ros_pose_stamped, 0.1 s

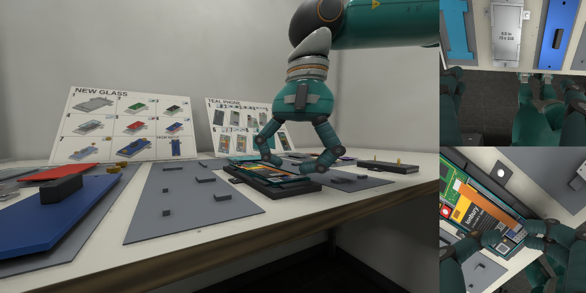R 372 -243 28, 9 7 -99, -76 -64 -11, 26, tips 0 -22 130, 12 21 131, -12 21 131. L 367 217 215, 0 0 -100, 0 -100 0, 126, tips 0 75 145, 12 -74 147, -12 -74 147. Base. Camera 178 -33 90, 93 -36 -8, -36 -93 0
right_pose: {position: {x: 0.3718, y: -0.2427, z: 0.0284}, orientation: {x: -0.905, y: 0.421, z: -0.024, w: 0.051}}
right_gripper: {position: 0.0262}
right_thumb: {thumb_x: 0.0000, thumb_y: -0.0219, thumb_z: 0.1296}
right_index: {index_x: 0.0115, index_y: 0.0215, index_z: 0.1310}
right_middle: {middle_x: -0.0115, middle_y: 0.0212, middle_z: 0.1309}
left_pose: {position: {x: 0.3667, y: 0.2172, z: 0.2146}, orientation: {x: 1.000, y: 0.000, z: 0.000, w: 0.000}}
left_gripper: {position: 0.1261}
left_thumb: {thumb_x: 0.0000, thumb_y: 0.0751, thumb_z: 0.1454}
left_index: {index_x: 0.0115, index_y: -0.0740, index_z: 0.1466}
left_middle: {middle_x: -0.0115, middle_y: -0.0740, middle_z: 0.1466}
base: {forward: 0.0000, left: 0.0000, turn_left: 0.000}

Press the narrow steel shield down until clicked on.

right_pose: {position: {x: 0.3725, y: -0.2430, z: 0.0276}, orientation: {x: -0.819, y: 0.572, z: -0.028, w: 0.037}}
right_gripper: {position: 0.0266}
right_thumb: {thumb_x: 0.0000, thumb_y: -0.0224, thumb_z: 0.1298}
right_index: {index_x: 0.0115, index_y: 0.0215, index_z: 0.1311}
right_middle: {middle_x: -0.0115, middle_y: 0.0213, middle_z: 0.1311}
left_pose: {position: {x: 0.3669, y: 0.2170, z: 0.2143}, orientation: {x: 1.000, y: 0.000, z: 0.000, w: 0.000}}
